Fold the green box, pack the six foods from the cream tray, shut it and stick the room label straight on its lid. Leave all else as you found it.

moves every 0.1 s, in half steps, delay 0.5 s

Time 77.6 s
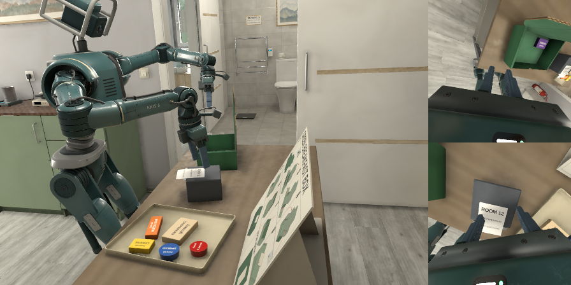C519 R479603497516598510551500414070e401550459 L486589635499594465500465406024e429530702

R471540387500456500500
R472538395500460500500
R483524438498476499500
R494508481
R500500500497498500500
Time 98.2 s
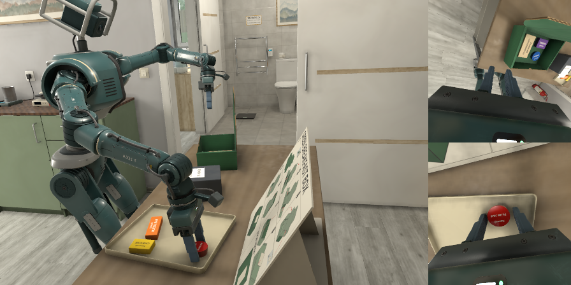C519 R481630426517598497482500402052e408559464 L486589635499594465500465406024e429530702

hold
R502456501
R501414508
R498414533
R500436564500498500500
R503456594502494501500
R503470614502494501500
R502476626502494501500
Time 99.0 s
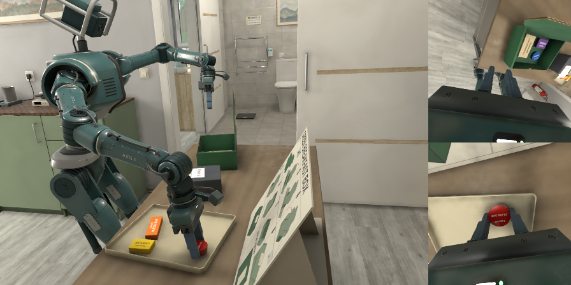C519 R481623426518598497482500402042e405555461 L486589635499594465500465406024e429530702

R502476626502494501500e497488498
R502478626502494501500
R502478626502494501500
R503484628500494500500
R504490627500494500500
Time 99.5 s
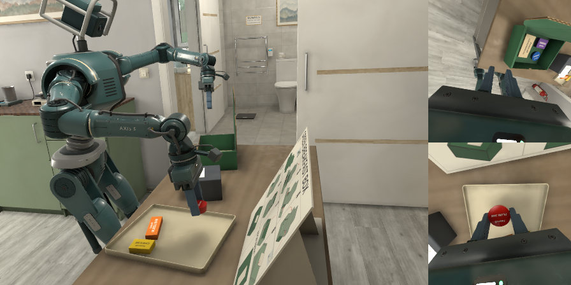C519 R481609446518598497485500401042e398551458 L486589635499594465500465406024e429530702

R504494627
R504496627502496501500
R501498627500494500500
R501500627500494500500e565514540
R502502626e571514549
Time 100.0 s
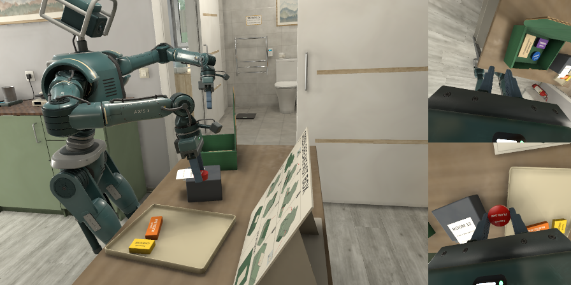C519 R482603481518598498491500400042e401550459 L486589635499594465500465406024e429530702

R504502627500496500500e572516558
R502504626500496500500
R501506627
R501508627500498500500
R503510621501496498500
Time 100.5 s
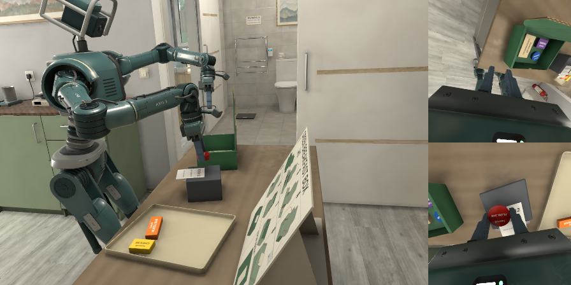C519 R482602520518598499495500400042e421556471 L486589635499594465500465406024e429530702

R505526601
R507546575e528516560
R510570540e510526537
R513586512e495536516
R507574500
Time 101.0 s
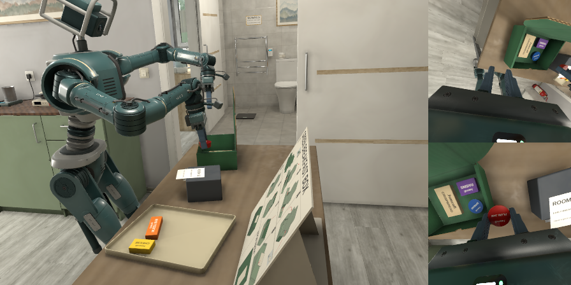C519 R483604555517598499498500400042e439561493 L486589635499594465500465406024e429530702

R502548497
R500522497
hold
R500500500
hold
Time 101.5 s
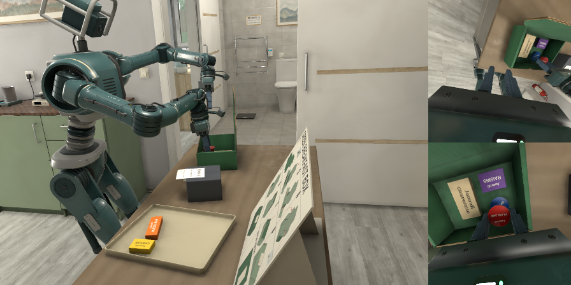C519 R485621569518598500499500400042e442569502 L486589635499594465500465406024e429530702

R500500500500498500511
hold
R500498500
hold
R500498500
R498494499
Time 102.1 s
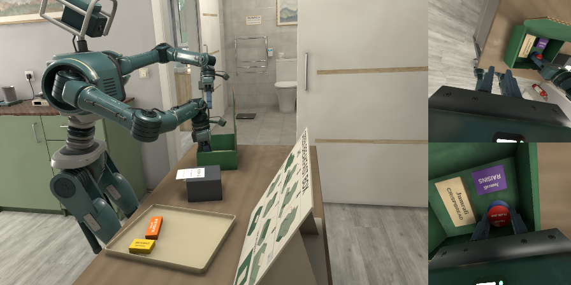C519 R486626569518598500499501400042e441570502 L486589635499594465500465406024e429530702

R496482499
R490440497
R483402490
R474414454499494502500
R468446415499486502500
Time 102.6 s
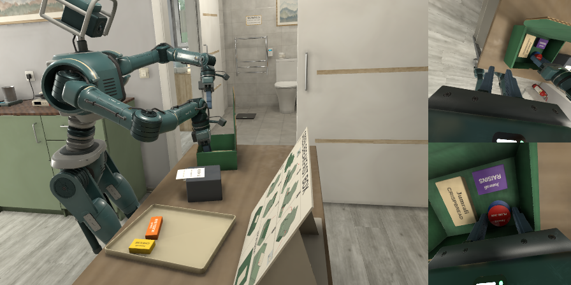C519 R486625569518598500500501400053e441570502 L486589635499594465500465406024e429530702

R466472391502482501500e440472399
R464484380502480501500
R463488374499478502500
R462490373499476502500
R463494374502474501500
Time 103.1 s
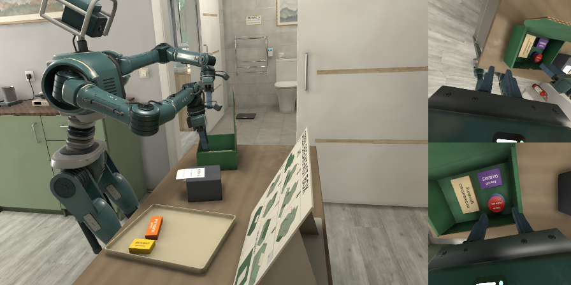C519 R482609565518598500502500400053e441563496 L486589635499594465500465406024e429530702

R463496374502470501500
R463500374499464502500
R464500377500462500500
R464502377500462500500
R463504374500462500500
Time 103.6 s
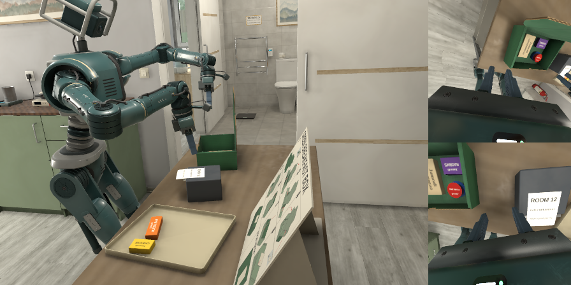C519 R471603528518598505524500403053e412554465 L486589635499594465500465406024e429530702

R465508375500458500500
R464514377500456500500
R464522377500454500500
R465528378500452500500
R464532380500450500500
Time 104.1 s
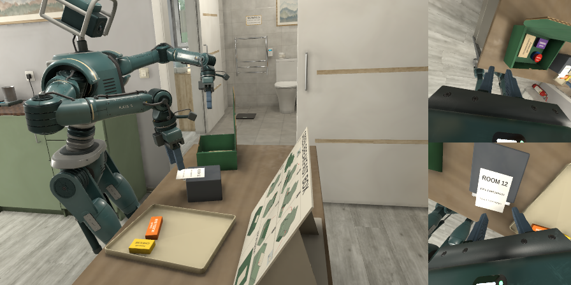C519 R462603497515598510552500415053e388546455 L486589635499594465500465406024e429530702

R464532380500450500500
R464532377498450499500
R467530386498454499500
R480520433500470500500
R493508480
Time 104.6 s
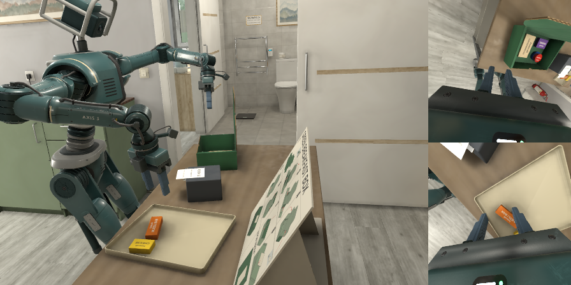C519 R452608462510598515582501443053e373538454 L486589635499594465500465406024e429530702

R500500500
hold
hold
hold
R510532500498500499516
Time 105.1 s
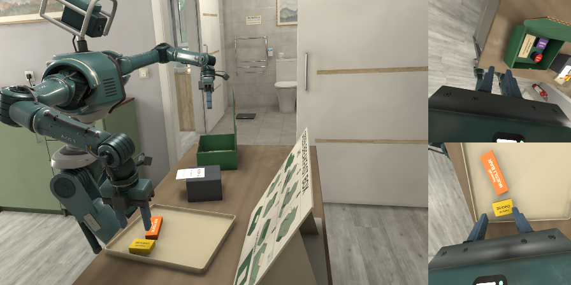C519 R443615433503598518598501480053e376541454 L486589635499594465500465406024e429530702

R516562499
R513568499
R506556499
R500532500
R500510500500500500500
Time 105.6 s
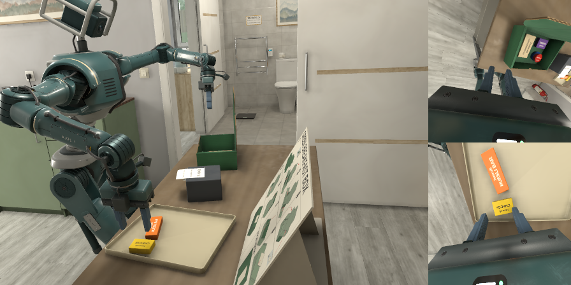C519 R444618433503598517598500481054e378542454 L486589635499594465500465406024e429530702

R500500500
hold
R500500500500500500475
hold
hold
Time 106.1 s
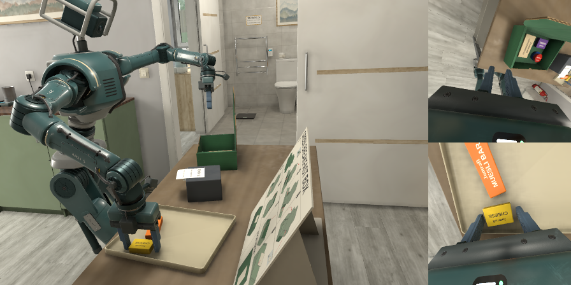C519 R445630433503598517598500481069e383546455 L486589635499594465500465406024e429530702

hold
hold
hold
R502454501
R504412508500504500500
R512412534500514500500
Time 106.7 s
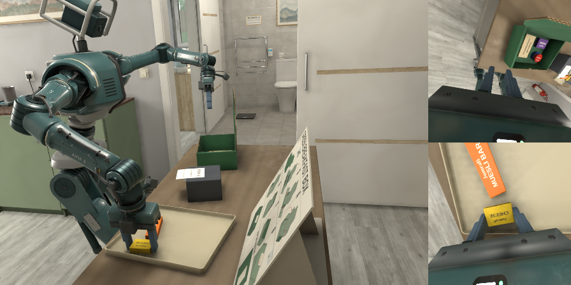C519 R445630433503598517598500481054e383546455 L486589635499594465500465406024e429530702

R525434563500524500500
R538454590500536500500
R544468609502544501500
R545474618502546501500
R547474619500546500500
R548476617500546500500
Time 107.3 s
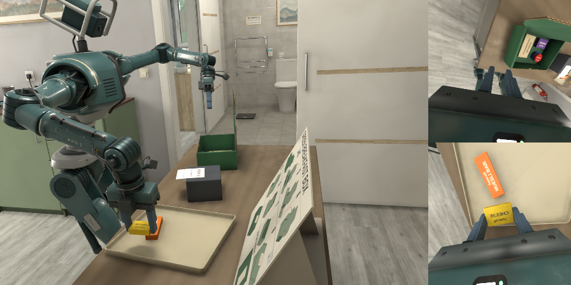C519 R447616436504598517597500477054e378542454 L486589635499594465500465406024e429530702

R548482617502546501500
R550488618502544501500
R548492620499540502500
R547496619499538502500e587536524
R547498619500536500500e592532533
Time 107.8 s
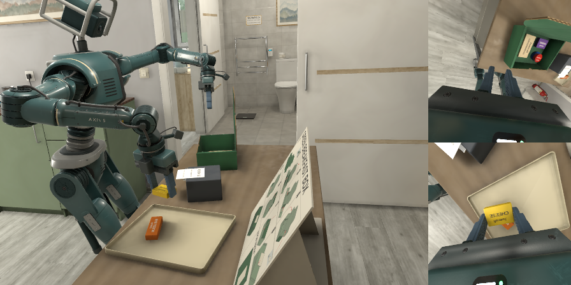C519 R458606465511598514581500441054e379541454 L486589635499594465500465406024e429530702

R547498619500536500500
R547500619500536500500
R548502620500534500500
R548502620498530499500
R547504619500524497500
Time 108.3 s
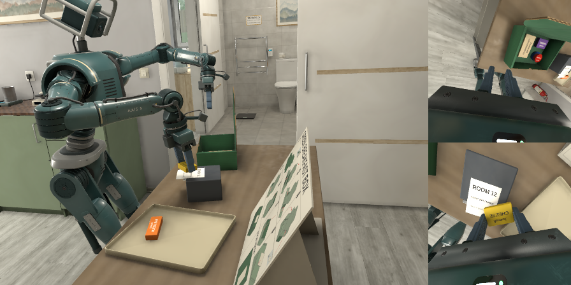C519 R472603498515599509551500414054e398551458 L486589635499594465500465406024e429530702

R547506619501522498500e580510591
R547506619500520500500
R546508616500518500500
R542524602501516498500
R538540580501512498500
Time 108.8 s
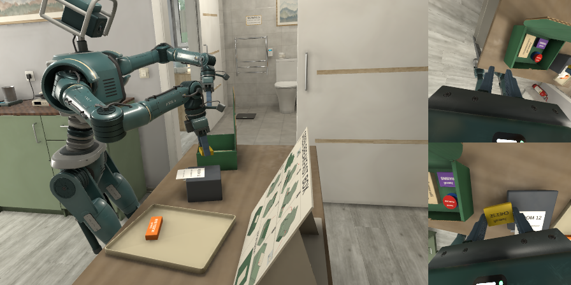C519 R485603532517599504521500402054e426560476 L486589635499594465500465406024e429530702

R528568546501508498500
R519588514
R508576499
R502550497
R500524497
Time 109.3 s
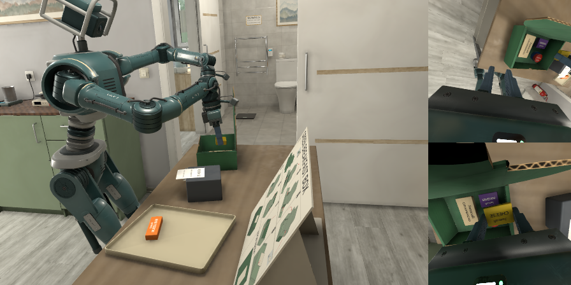C519 R499607566517599500502500400054e446564508 L486589635499594465500465406024e429530702

hold
hold
hold
R500500500500500500511
hold
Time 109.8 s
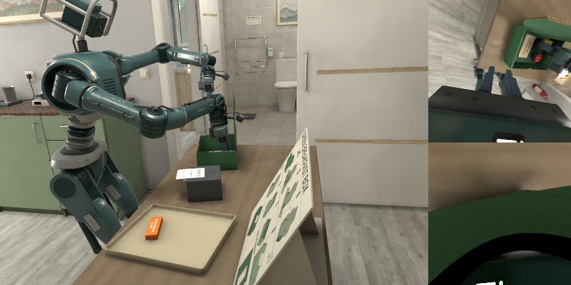C519 R503624570518598500499501400054e445570512 L486589635499594465500465406024e429530702

hold
hold
hold
R500494500
R496482499
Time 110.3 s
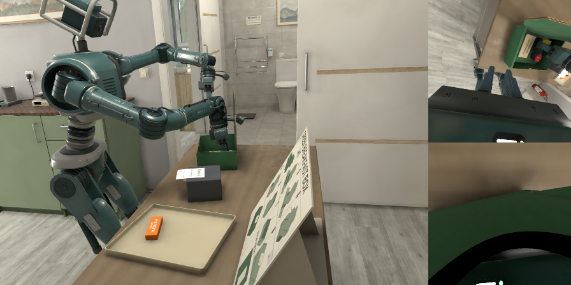C519 R503625569518598501499501400058e444571512 L486589635499594465500465406024e429530702

R482440497e506472482
R470404490500498500500e505458466
R460418456500490500500
R455450420499480502500
R452472393500474503500
R449484383502472501500
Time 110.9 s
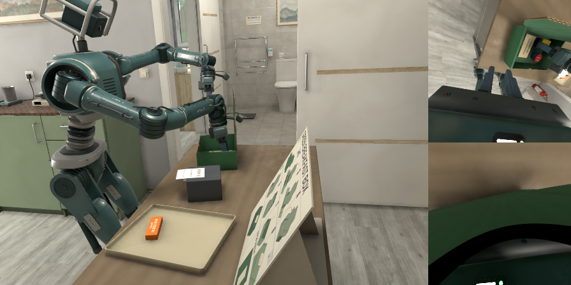C519 R501618569518598501499501400065e445568510 L486589635499594465500465406024e429530702

R449490381502470501500
R450490379499468502500e413474402
R450492379499464502500
R449496381500458503500
R449500381502452501500
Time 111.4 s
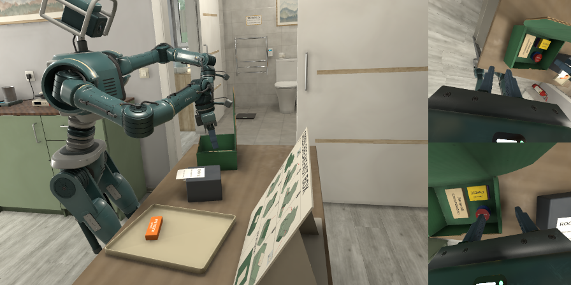C519 R490605551518598503515501401065e439563492 L486589635499594465500465406024e429530702

R450500379502448501500
R450500379500446500500
R450502382500446500500
R450508382500444500500
R452514383500444500500
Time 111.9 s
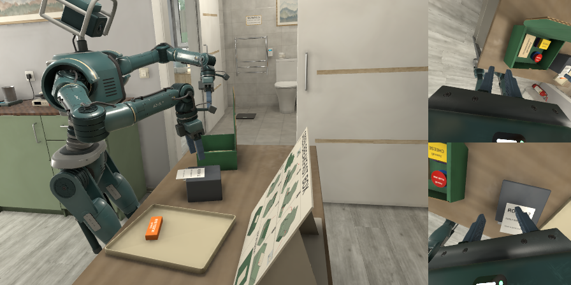C519 R475603514515598510553500415065e408555463 L486589635499594465500465406024e429530702

R452526386500442500500
R453540389500438500500
R453548389500438500500
R456548398500442500500
R472530437500464500500
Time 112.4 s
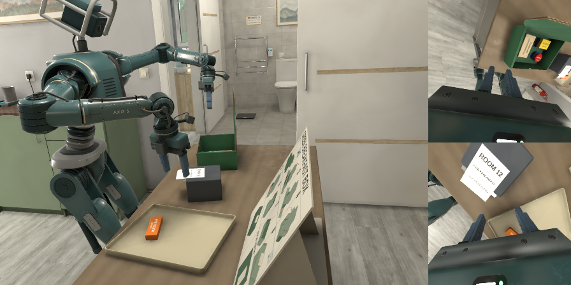C519 R462604484509598515586500448065e387546455 L486589635499594465500465406024e429530702

R490510480500486500500
R500500500
hold
hold
hold
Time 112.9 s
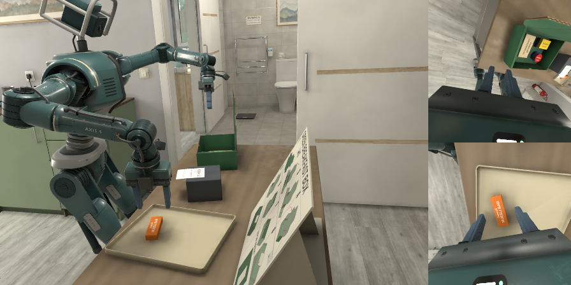C519 R450615455499598518600501500065e378541454 L486589635499594465500465406024e429530702

R501520498498502499482
R501540498
R500548497500502500500
R500546497500502500500
R501542498500502500500
R500536500
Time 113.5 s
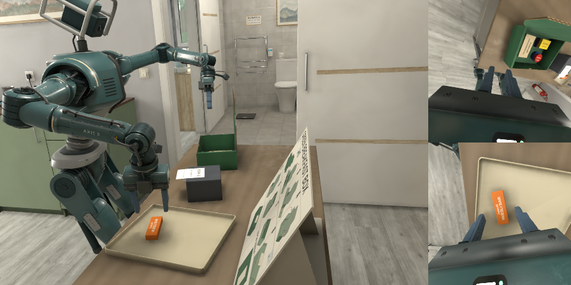C519 R449616454499598518600500502064e379542454 L486589635499594465500465406024e429530702

R500522500
hold
hold
hold
R500500500500500500475
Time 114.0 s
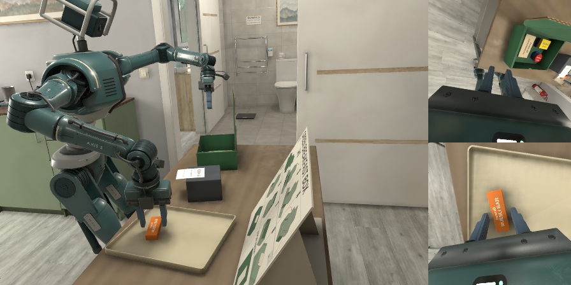C519 R450627454500598518600500501047e381545455 L486589635499594465500465406024e429530702

hold
hold
hold
hold
hold
hold
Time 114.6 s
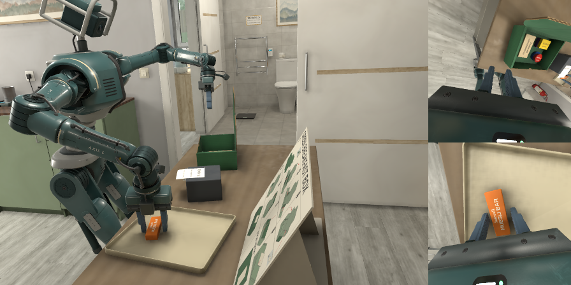C519 R450630454500598518600500500042e382546455 L486589635499594465500465406024e429530702

hold
R502454501
R502412507500504500500
R509406532500516500500
R518424560500528500500
R528440587500540500500
R534454606502550501500
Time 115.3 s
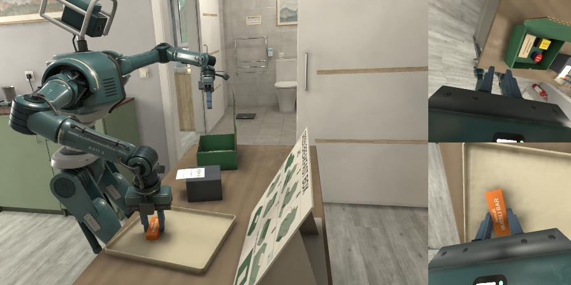C519 R449629454499598518600501501031e382546455 L486589635499594465500465406024e429530702

R535466615500552503500
R537476619499552502500
R538486620500550500500e555532506
R538494620500550500500e568534512
R537498622500550500500e585534523
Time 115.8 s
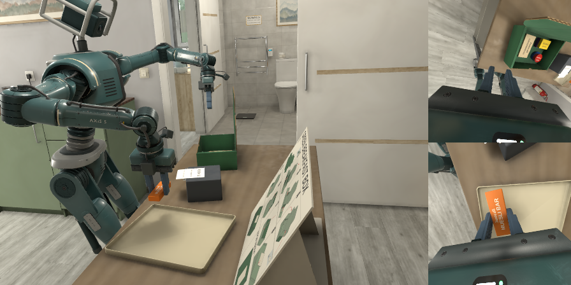C519 R454607469505598517597500475031e378541454 L486589635499594465500465406024e429530702

R536500620500548500500e591540532
R536500620500546500500e598544545
R536502620500544500500e601536555
R537502622500540500500e604534568
R537502622500536500500e600532581
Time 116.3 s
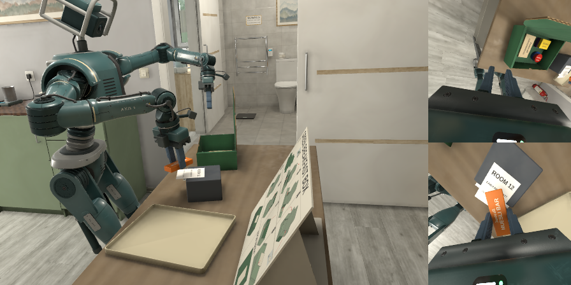C519 R464603502511599513574500433031e391548456 L486589635499594465500465406024e429530702

R536504620500532500500
R536504620498528499500
R536504620500526497500
R537504622501526498500
R536504620501528498500
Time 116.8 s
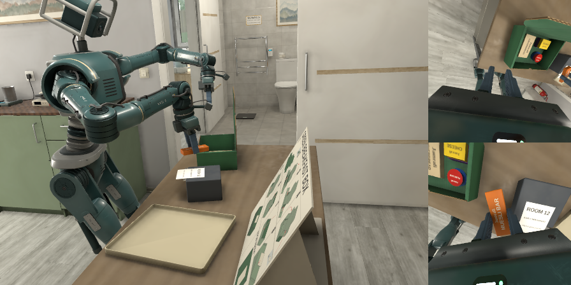C519 R476603540516599507538500408031e425561475 L486589635499594465500465406024e429530702

R535508618500526500500e545496618
R531524600501522498500
R528544573501516498500
R523570539501508498500
R516588512
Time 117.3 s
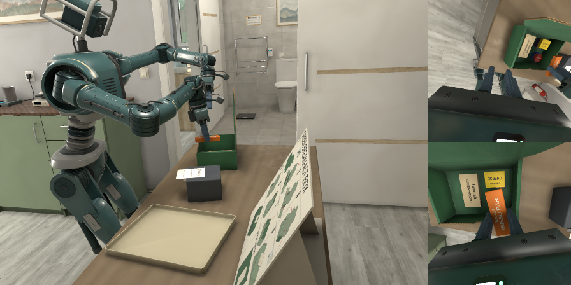C519 R485604570517599503515500401031e442565499 L486589635499594465500465406024e429530702

R508576499
R502550497
R501522498
R501506498
hold
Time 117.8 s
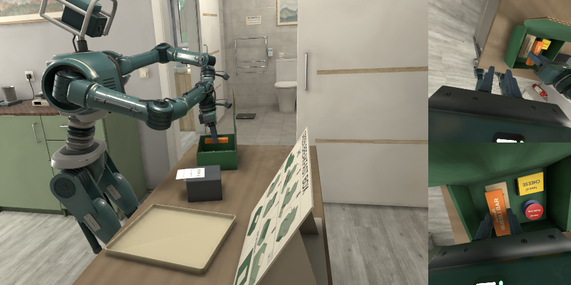C519 R492616590517598500499500400031e448567524 L486589635499594465500465406024e429530702

hold
R498502499499502502510 L500500500500500500512
hold
R500500500500500500500
hold
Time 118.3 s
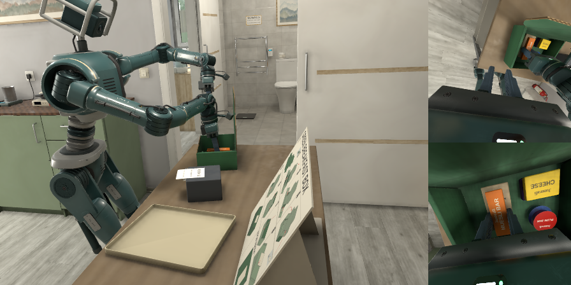C519 R493625590518598500500500400031e446572525 L486589635499594465500465406024e429530702

R500498500
R498494499
R498482499
R491442498
R486402492500496500500e514458481 L502498497500496500500
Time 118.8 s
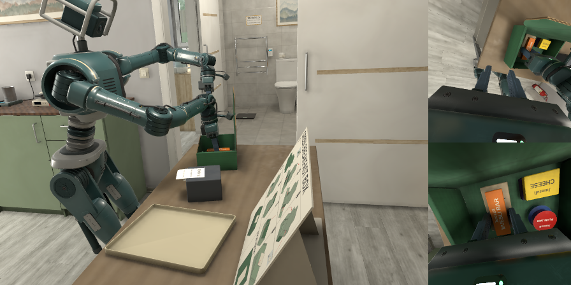C519 R493625590518598500499500400041e446572525 L486589635499594465500465406036e429530702

R493398465500486500500e512450457 L508494486504486501500
R503414435502476501500 L515488476507476500500
R508430412503466502500 L524484468510468500500
R512438399504460501500 L526482465510462500500
R514440393503458500500 L527482463510460500500
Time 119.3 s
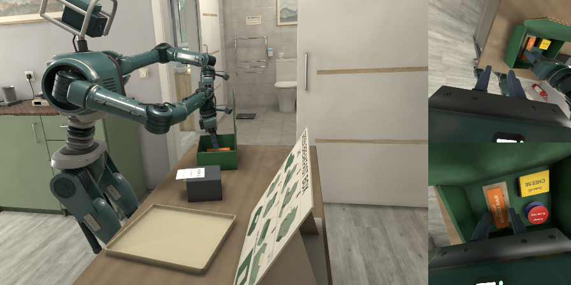C519 R491613589518598501501500400041e448567522 L486589635500594465501465406036e429530702

R515440395503456500500 L528482466512458501500
R519440400503452500500 L529480467509452504500
R523444411504446498500 L532480469504446508500e525472449
R528458438508438496500 L534482480497442515500e523482455
R535470466509434494500 L536484492492436521500e519496464
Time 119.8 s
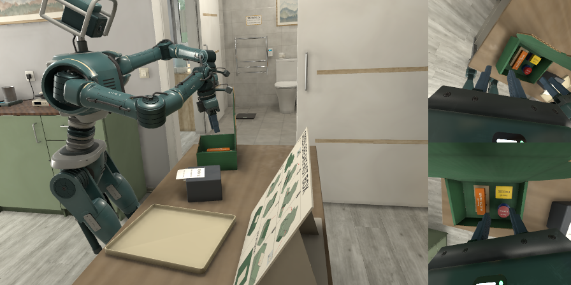C519 R493594568517598508528502404041e446560505 L491585627507596473527472408036e434526696

R541478485509428492500 L541486498485428527500e517506470
R545482493510420490500 L544484500479422529500e517508473
R545482496512416491500 L546482502478420531500
R542484496512422491500 L544482500479424529500
R526490499508452493500 L527490500487454518500
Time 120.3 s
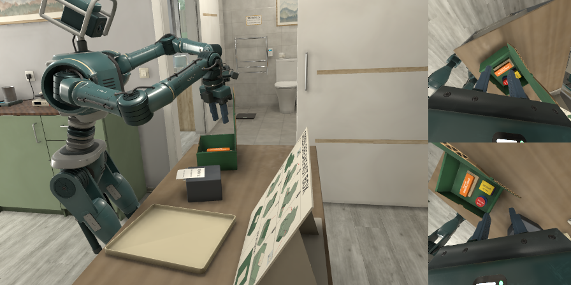C519 R499580545513597520573505431041e439553489 L500580620509598481570481432036e441519683

R507498500502482497500 L510498500496486505500
R498500499
hold
R500506500498502499491 L498504499500500500496
R497528510500502497500 L497528490500500497500
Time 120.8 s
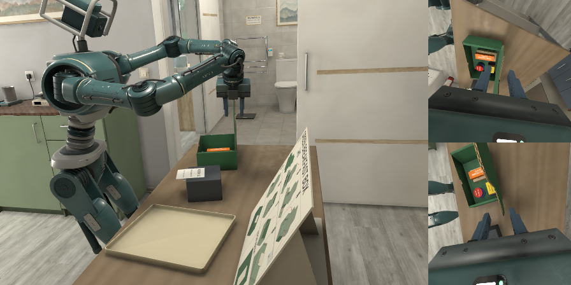C519 R511575544500594535600501498041e445548498 L512575620500594465600500499036e446522675

R496554519500500497500 L494554481501500496500
R498566523 L497566478
R501562523e498524503 L501560478500500500500
R502538514 L502536487
L501512496
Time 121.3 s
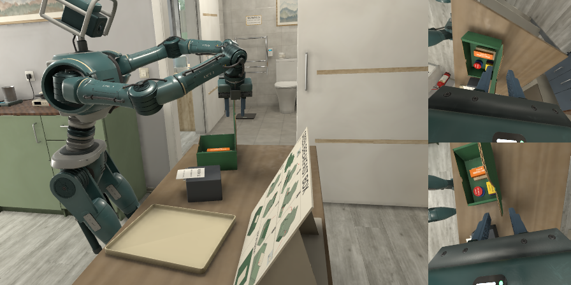C519 R511576544500594535600500499036e445548498 L512576619500594465600500500032e446522675

hold
hold
R498500499500500500468 L500500500500500500468
R497500500500500497500 L499500502500500497500
hold
